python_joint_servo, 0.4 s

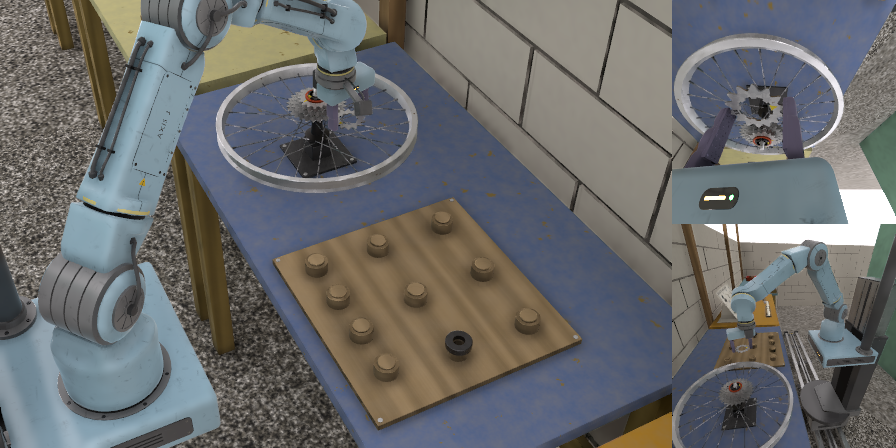R joints -37 38 -15 87 -7 67 -106, 560 261 1004, -1 0 -100, -96 -28 1, 59. Torso joints 536. Base. Camera -16 -909 1949, 33 66 -67, 89 -45 -1
arm.servo_j([-0.644, 0.665, -0.261, 1.519, -0.119, 1.161, -1.845])
arm.gripper.move(0.059)
torso.move(0.536)
base.move(0.000, 0.000, 0.000)

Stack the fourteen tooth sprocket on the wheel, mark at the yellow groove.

arm.servo_j([-0.771, 0.789, -0.295, 1.223, -0.149, 1.372, -1.629])
arm.gripper.move(0.056)
